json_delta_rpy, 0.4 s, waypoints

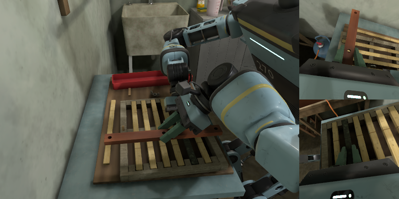R 411 47 50, 0 71 -70, 100 -1 0, 18. L 500 139 144, 71 -1 -71, -1 -100 0, 30. Base. Camera 583 540 539, -9 -82 -57, -99 12 -1

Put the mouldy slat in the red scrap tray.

{"right": {"position": {"x": 2.4, "y": -7.9, "z": 35.0}, "rotation": {"roll": 0.0, "pitch": -0.1, "yaw": -1.5}, "grip": 0.00}, "left": {"position": {"x": -0.2, "y": -0.1, "z": 0.1}, "grip": 0.00}, "base": {"forward": 0.1, "left": 0.1, "turn_left": 0.0}}
